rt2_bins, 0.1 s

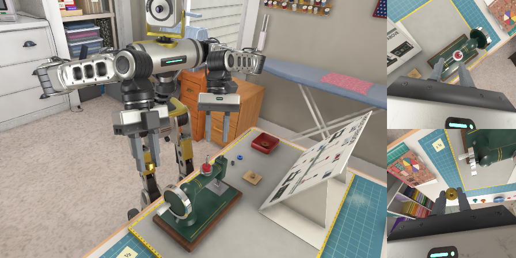R 585 -332 1159, 44 -9 -89, -12 98 -16, 27. L 546 -111 1127, 41 -26 -87, -54 -84 0, 35. Base. Camera 967 -491 1519, -68 49 -55, 55 83 6

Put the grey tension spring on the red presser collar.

0 128 128 128 128 128 128 214 120 145 127 128 129 135 174 128 128 128
